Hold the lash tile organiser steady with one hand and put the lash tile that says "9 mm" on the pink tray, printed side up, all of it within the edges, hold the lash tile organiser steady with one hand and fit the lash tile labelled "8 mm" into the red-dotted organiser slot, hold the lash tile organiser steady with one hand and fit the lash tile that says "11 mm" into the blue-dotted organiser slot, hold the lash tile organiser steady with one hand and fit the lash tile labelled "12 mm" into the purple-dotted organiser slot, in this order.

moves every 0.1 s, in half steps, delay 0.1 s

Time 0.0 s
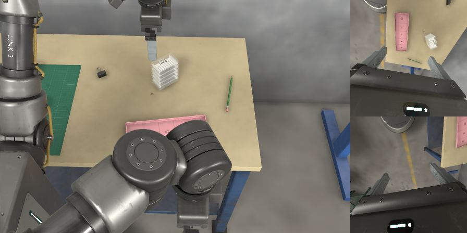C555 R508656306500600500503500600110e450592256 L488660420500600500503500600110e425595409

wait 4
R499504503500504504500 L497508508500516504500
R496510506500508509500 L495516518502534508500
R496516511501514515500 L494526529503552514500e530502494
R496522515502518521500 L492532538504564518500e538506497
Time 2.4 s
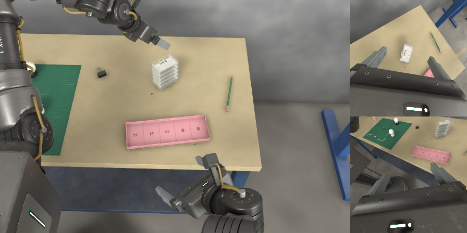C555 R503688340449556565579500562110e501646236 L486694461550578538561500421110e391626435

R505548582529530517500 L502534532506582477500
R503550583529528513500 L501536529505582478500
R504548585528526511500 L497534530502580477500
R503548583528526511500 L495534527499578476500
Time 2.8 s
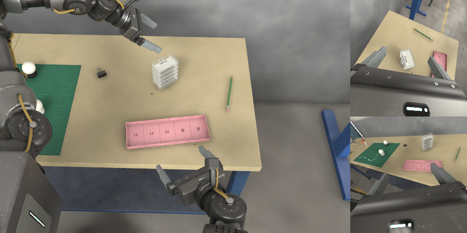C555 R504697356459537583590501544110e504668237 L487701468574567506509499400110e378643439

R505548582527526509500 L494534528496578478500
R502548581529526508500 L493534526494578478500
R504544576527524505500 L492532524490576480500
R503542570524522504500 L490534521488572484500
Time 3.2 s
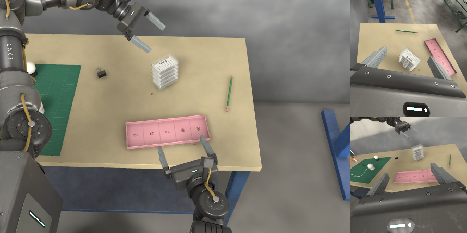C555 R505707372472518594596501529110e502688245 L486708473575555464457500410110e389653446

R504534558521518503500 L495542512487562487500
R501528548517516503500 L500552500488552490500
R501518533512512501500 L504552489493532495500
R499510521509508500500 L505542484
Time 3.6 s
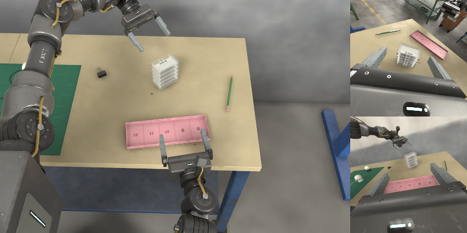C555 R506714384484504599599500516110e495703255 L485716476557544430422500437110e416668451

R499504507 L505518487499502498500
hold
R499498498
L502500499
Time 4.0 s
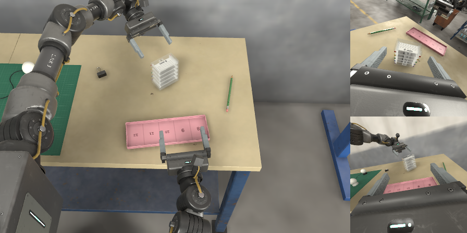C555 R506716387487500599599500513110e493706258 L485722474553542426419501442110e420674451

hold
hold
hold
hold
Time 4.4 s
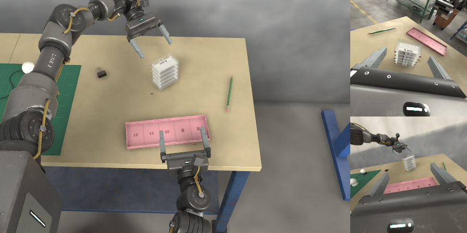C555 R506716387487500599599500513110e493706258 L486722474553542426419500442110e420674451

L500500500
L503506496
L506516490
L512526479
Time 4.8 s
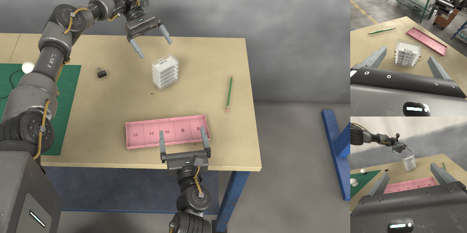C555 R506716387487500599599500513110e493706258 L486722474553542426419500442110e420674451

L522530467
L528530457
L531528454
L527524460
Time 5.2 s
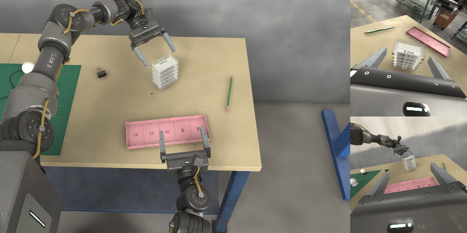C555 R506716387487500599599500513110e493706258 L490728468553542426419500442110e419674451

L521516470
L514510480
hold
hold
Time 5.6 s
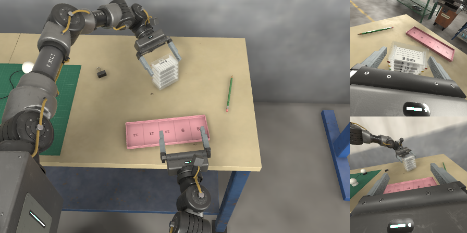C555 R506716387487500599599500513110e493706258 L494731462553542426419500442110e419673451

hold
L500498500500500500460
L500500500500500500460
L499500498500500500460
L499500498500500500460
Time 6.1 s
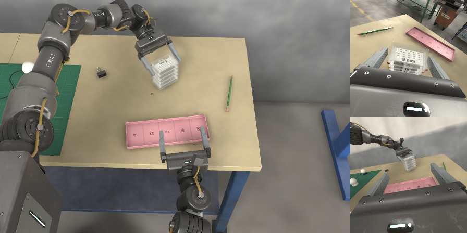C555 R506716387487500599599500513110e493706258 L494732462553542426419500442096e419673451

L499498498500500500490
L500498500500500500490
L500498500500500500490
hold
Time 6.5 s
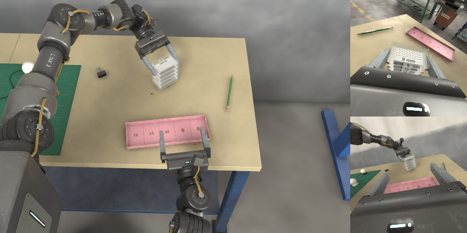C555 R506716387487500599599500513110e493706258 L494732462553542426419500442090e419673451

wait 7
L499496498
hold
hold
hold
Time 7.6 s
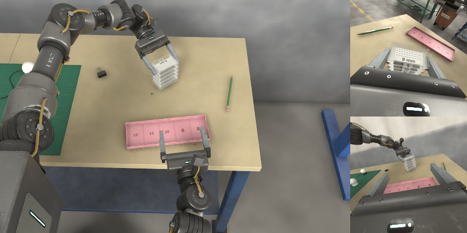C555 R506716387487500599599500513110e493706258 L494732462553542426419500442090e419673451

L500482500501500502500
L499460498504500503500
L499434489507502505500
R499498498 L504418471509508505500
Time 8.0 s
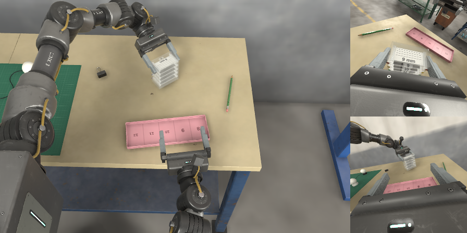C555 R506716387487500599599500513110e493706258 L494729462552544427419500442090e418670451

L512428434506518504500
L519448397504526503500
L524468372501532502500
L523474366500536500500
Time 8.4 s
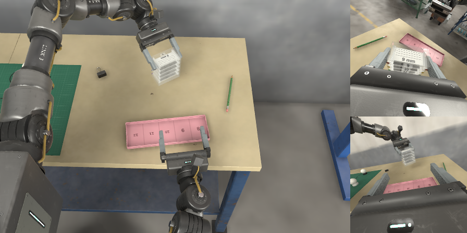C555 R506716387487500599599500513110e493706258 L496716450543548424413500450090e417656449

L522476364499536498500
L523476366499534498500
L521478371499532498500
L519482379500528500500
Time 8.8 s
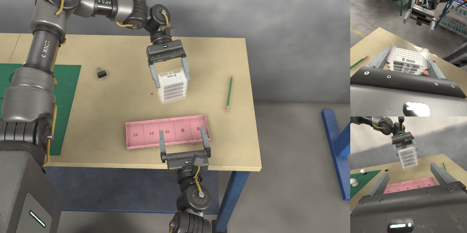C555 R506716387487500599599500513110e493706258 L501711424524549416404500473090e424647447

L518486395497520499500e531492491
L513490409496512500500e517506498
L510494417495504498500e508514503
L509494420495500498500e506512504
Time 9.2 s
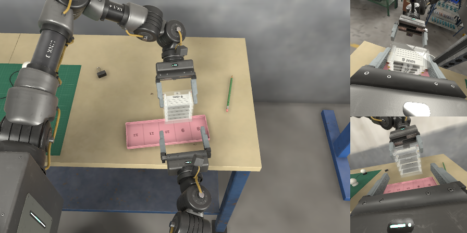C555 R506716387487500599599500513110e493707258 L504709402511547413401500488090e431644445

L511496419492498497500e508514503
L510496421e514518502
L508498436495498498500e512514501
L507496456e509508500
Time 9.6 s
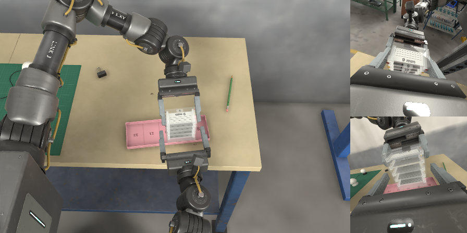C555 R506716387487500599599500513110e493706258 L506708385511544411401500488090e433646445

L503498479497500499500
hold
hold
hold
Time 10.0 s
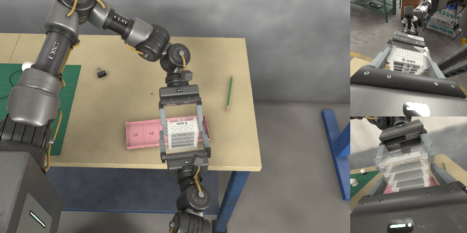C555 R506716387487500599599500513110e493706258 L507708379511542410401500488090e435647445

hold
R499500498500500500460
R499500498500500500460
R499500498500500500460
R500498500500500500460
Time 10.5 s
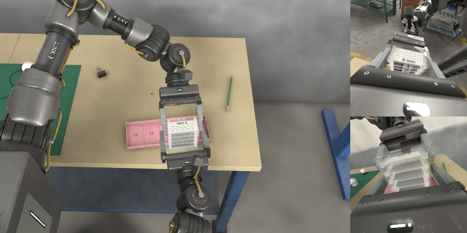C555 R506716387487500599599500513101e493706258 L507708380511542410401500488090e435647445

R500498500500500500460
R500498500500500500490
R500500500500500500490
R500500500500500500490
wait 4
L499500498500500500520
hold
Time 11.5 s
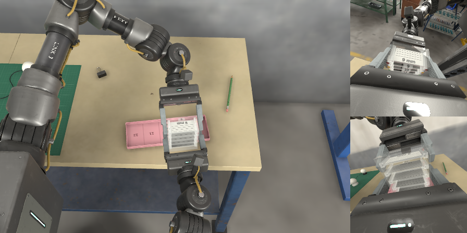C555 R506716387487500599599500513090e493706258 L507708380511542410401500488090e435647445

R499498498
hold
hold
hold
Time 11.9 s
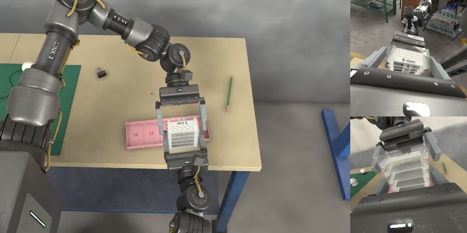C555 R506716387487500599599500513090e493706258 L507708380511542410401500488110e435647445

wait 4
L498498514
L495496531
L493492553
L492490560
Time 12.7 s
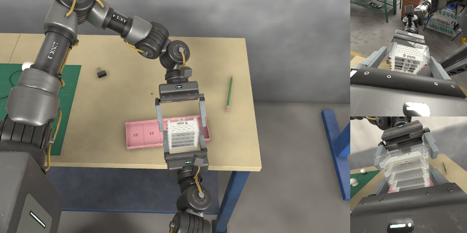C555 R506716387487500599599500513090e493706258 L507708384511542410401500488110e434647445

L493490553
L495492536500502500500
L497494517
L498498505
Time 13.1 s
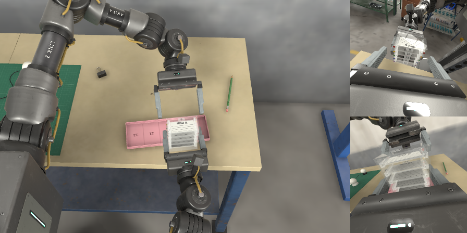C555 R506716387487500599599500513090e493706258 L506706393511542410401500488110e431647446

hold
hold
L500498500500500500460
L500498500500500500460
L499500498500500500460
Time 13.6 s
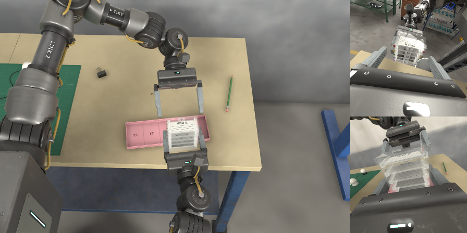C555 R506716387487500599599500513090e493706258 L506706394511542410401500489105e431647446

L499500498500500500460
L499500498500500500460
L500498500500500500460
hold
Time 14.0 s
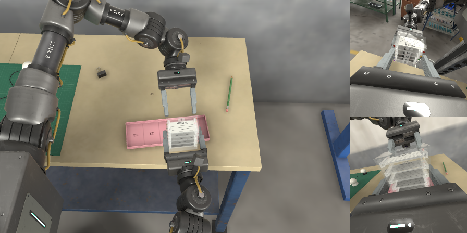C555 R506716387487500599599500513090e493706258 L506706394510542410401500489070e431647446

hold
L499500498
hold
hold
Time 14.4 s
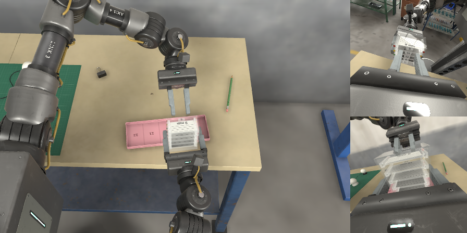C555 R506716387487500599599500513090e493706258 L506706394510542410401500489030e431647446

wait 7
L501500488
L504502476
L505502473
L502500477
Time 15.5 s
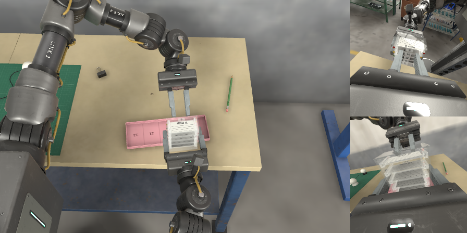C555 R506716387487500599599500513090e493706258 L506706392511542410401500489030e431647445

L502498486
L500498491
hold
hold
